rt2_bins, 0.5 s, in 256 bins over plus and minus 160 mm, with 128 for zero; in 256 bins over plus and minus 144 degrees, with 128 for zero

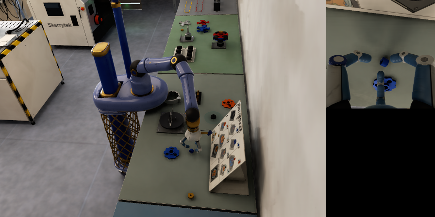R 441 -411 31, 0 0 -100, -41 -91 0, 46, tips 0 -31 133, 27 16 132, -27 16 132. Base. Camera 550 -1479 1249, -18 74 -65, 98 16 -9

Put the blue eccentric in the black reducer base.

0 124 130 118 128 128 122 173 128 128 128 128 128 128 128 128 128 128 128 128
